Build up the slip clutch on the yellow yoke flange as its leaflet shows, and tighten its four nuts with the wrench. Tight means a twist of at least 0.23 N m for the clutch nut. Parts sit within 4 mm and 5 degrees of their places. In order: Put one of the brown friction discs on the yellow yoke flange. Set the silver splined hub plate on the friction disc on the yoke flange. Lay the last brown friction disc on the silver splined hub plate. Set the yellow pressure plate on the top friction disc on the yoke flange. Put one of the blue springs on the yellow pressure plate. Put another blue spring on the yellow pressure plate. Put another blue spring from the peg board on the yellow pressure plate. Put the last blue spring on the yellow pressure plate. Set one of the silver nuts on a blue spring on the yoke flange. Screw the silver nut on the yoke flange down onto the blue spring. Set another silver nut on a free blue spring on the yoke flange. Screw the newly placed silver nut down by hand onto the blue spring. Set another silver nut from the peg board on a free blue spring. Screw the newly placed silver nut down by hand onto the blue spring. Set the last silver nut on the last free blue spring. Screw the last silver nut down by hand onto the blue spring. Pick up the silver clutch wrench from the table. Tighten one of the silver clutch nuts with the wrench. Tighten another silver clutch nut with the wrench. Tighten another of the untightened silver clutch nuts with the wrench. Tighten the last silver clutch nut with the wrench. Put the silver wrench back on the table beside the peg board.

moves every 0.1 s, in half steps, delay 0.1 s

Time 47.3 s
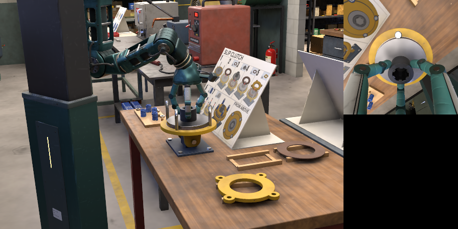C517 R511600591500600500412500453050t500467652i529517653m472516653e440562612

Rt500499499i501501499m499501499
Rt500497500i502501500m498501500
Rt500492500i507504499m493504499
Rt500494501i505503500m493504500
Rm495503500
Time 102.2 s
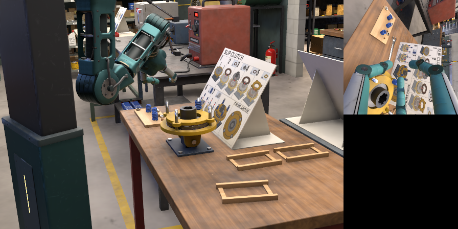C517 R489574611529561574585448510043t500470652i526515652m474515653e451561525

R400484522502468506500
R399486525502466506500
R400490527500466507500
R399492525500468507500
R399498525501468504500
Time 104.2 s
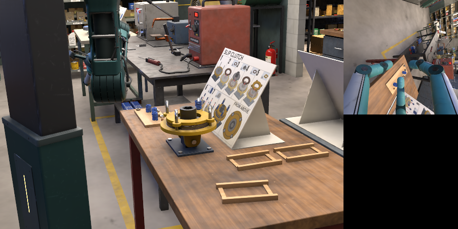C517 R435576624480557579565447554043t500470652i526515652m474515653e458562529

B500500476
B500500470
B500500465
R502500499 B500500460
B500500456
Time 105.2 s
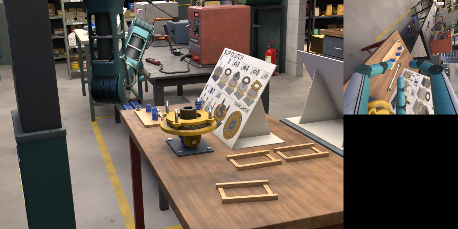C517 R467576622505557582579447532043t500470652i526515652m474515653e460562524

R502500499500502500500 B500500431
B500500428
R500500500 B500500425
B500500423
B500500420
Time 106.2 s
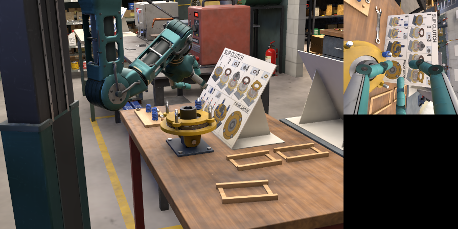C517 R520576591550557565583447482043t500470652i526515652m474515653e459562514

B500500413
B500500413
B500500414
B500500415
B500500416
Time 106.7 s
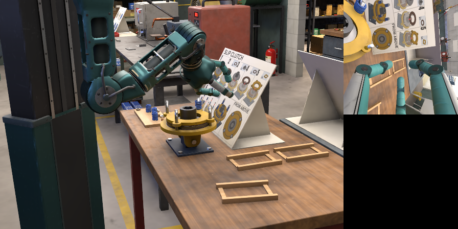C517 R538576562568557545573447457043t500470652i526515652m474515653e456562509

B500500418
B500500420
B500500422
B500500425
B500500428
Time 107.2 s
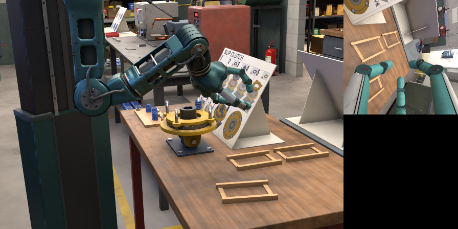C517 R546576531579557522557447437043t500470652i526515652m474515653e452562505

B500500431
B500500435
B500500439
B500500442
B500500446
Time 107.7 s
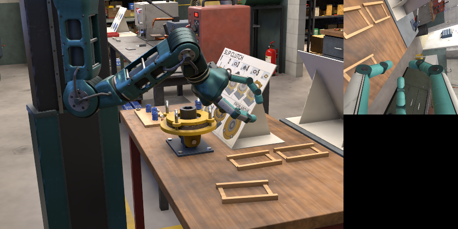C517 R546576505582557502539447425043t500470652i526515652m474515653e448562503

B500500451
B500500456
B500500461
B500500465
R501500502 B500500470
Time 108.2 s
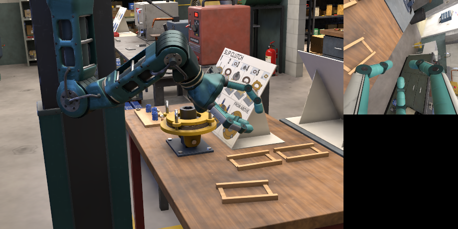C517 R542576488581557488526447419043t500470652i526515652m474515653e445562502

B500500476
B500500482
B500500487
R500500500500498500500 B500500492
B499500497
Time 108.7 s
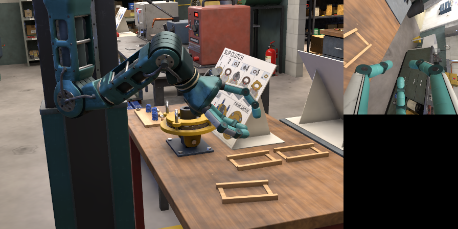C517 R539576480580557482520447417043t500470652i526515652m474515653e443562502

B495500503
B487500508
B478500514
R499498508 B469500518
B462499522
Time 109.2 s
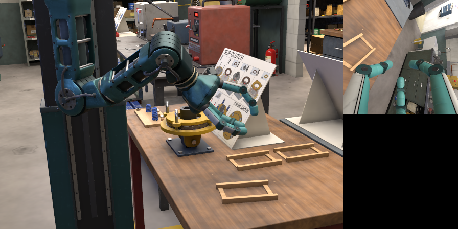C517 R539576489580558485522448418043t500470652i526515652m474515653e443562507

B455499526
B449499529
B443498532
B439498536
B435498536
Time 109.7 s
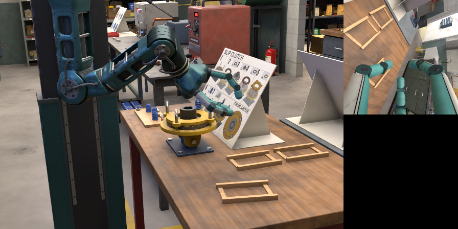C517 R535576526582558494531447421043t500470652i526515652m474515653e437562532

R498498504 B432498538
B431497539
B430497540
B430497539
B431497538
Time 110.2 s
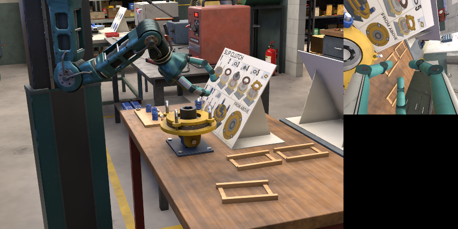C517 R523576576582558506542447426043t500470652i526515652m474515653e426562566

B433498536
B436498534
B441498534
B447498531
B452498526
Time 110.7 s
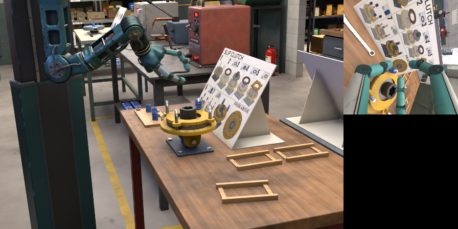C517 R504576621580557517552447433043t500470652i526515652m474515653e410562598

B459499522
B466499517
B474499514
R504502495 B482499510
R504502495 B491499505
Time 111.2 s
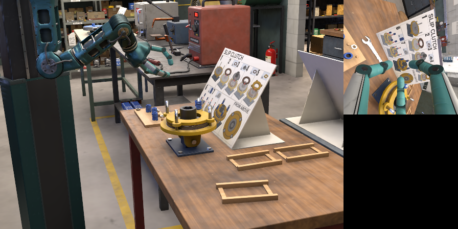C517 R492576643579557523557447437043t500470652i526515652m474515653e398562615

hold
hold
hold
hold
hold
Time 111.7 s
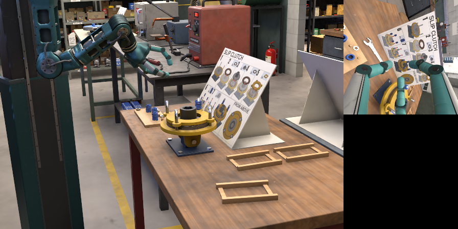C517 R492576644578558523557447437043t500470652i526515652m474515653e397562617

R493506500500494503500 B500500500
R485516496501488504500
R470534490502480506500
R453552487502474506500
R447564489502472506500
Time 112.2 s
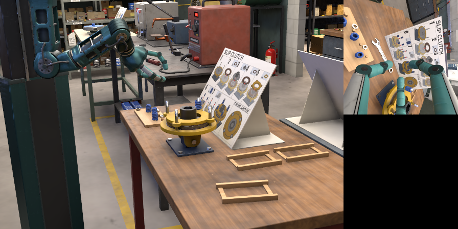C517 R487581643573560532566450444043t500470652i526515652m474515653e395562617

R445570493504472505500
R450574500505472504500
R458576504508472504500
R471574512511472504500
R486568518511472504500
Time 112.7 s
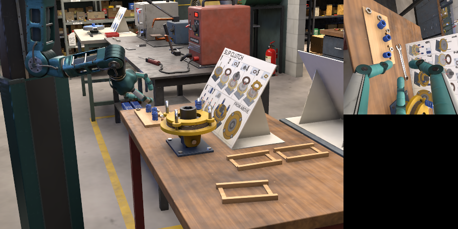C517 R473601644560559554580455461043t500470652i526515652m474515653e388561620

R500548520508480504500
R506528518505490504500
R506512511501496502500
R502504503500498500500
R500500500
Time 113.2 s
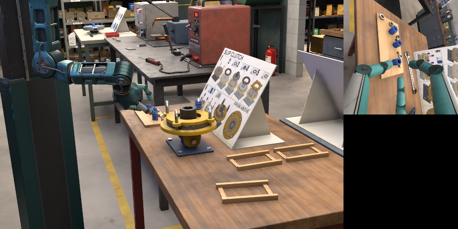C517 R473610648551557565586459469043t500470652i526515652m474515653e394562619

hold
R500500500
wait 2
R507508510
R516516518
R524522525
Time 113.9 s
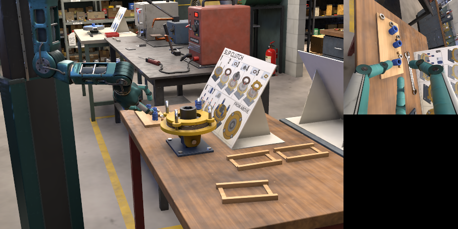C517 R473611649551557565586459469043t500470652i526515652m474515653e395562618

R524526529498502501500
R523526528
R518522524500500500500
R513514518
R508508511
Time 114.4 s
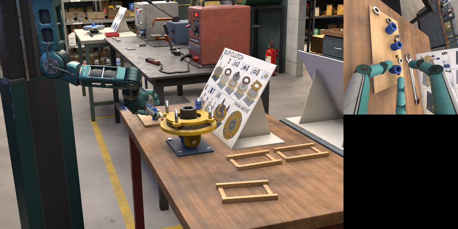C517 R479618656551558564586459469043t500470652i526515652m474515653e401562617

R504504505
hold
hold
R500500500t500505500i495497500m505497500
Rt500511500i490495500m510494500
Rt500512500i490494500m511494500
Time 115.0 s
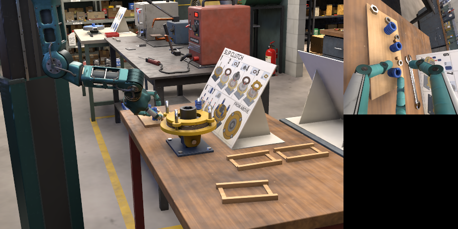C517 R481619657551557564586459469042t500471652i525515652m475515653e402562617

Rt500502500i497498499m504498499
Rt500505498i493496497m507496496
Rt500508496i491495495m511494494
Rt500509496
Rt500509496i494496497m510494496
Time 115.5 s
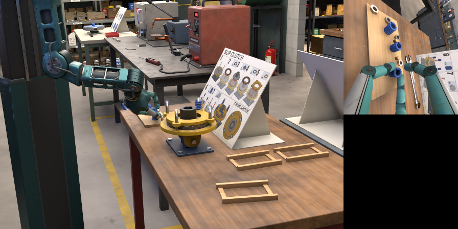C517 R481619657551557564586459469021t500479652i513508650m483510652e402562617

hold
hold
R500494500
R500486500
R503470498498504501500
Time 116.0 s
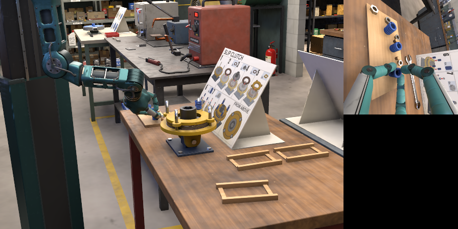C517 R481618657551557564586459469016t500480652i508504647m483510652e402562617

R510452493495510504500
R530442477492520506500
R553442461489528506500
R569442449489532506500
R574444442491532504500
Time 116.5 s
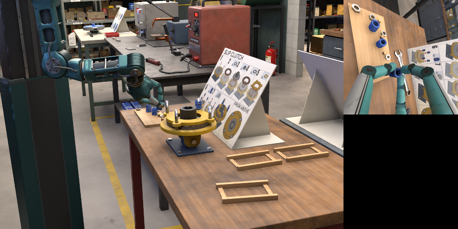C517 R487606652557563553582460459016t500480652i507504647m483510652e403562617

R576448438492532503500
R575450434494532502500
R571450432496532501500
R569450429494532499500
R567450425497532500500
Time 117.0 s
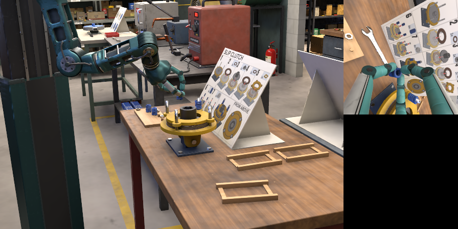C517 R507592634567568530568459439016t500480652i507504647m483510652e417560615

R561452422499534498500
R555454417499534498500
R548456414502536499500
R540460410503536498500
R532466406504538495500
